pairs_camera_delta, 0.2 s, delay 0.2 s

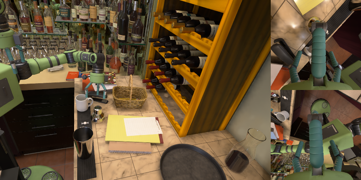R -488 -89 665, -11 82 55, -28 51 -81, 102. L -234 44 1007, -9 98 16, 7 17 -98, 102. Camera 747, 11 -83 -55

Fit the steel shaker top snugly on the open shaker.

R: position x=+0 y=+0 z=+0 grip=+1 | L: position x=+23 y=+34 z=-36 rotation rx=+11.3 ry=+9.1 rz=-3.6
